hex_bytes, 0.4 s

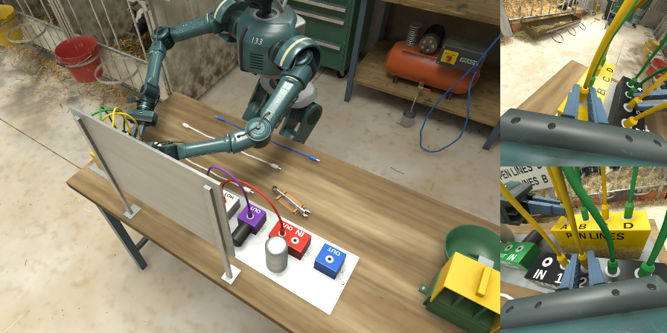R -507 977 993, -22 39 -89, -97 0 23, 14. L -505 942 854, -89 38 23, 25 0 97, 14. Base. Camera 1889, -5 76 65, 100 6 0

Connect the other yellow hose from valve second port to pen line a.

6E181B86F7EF7D3825FF66D97ED8717FB7D77EAFF1800800800
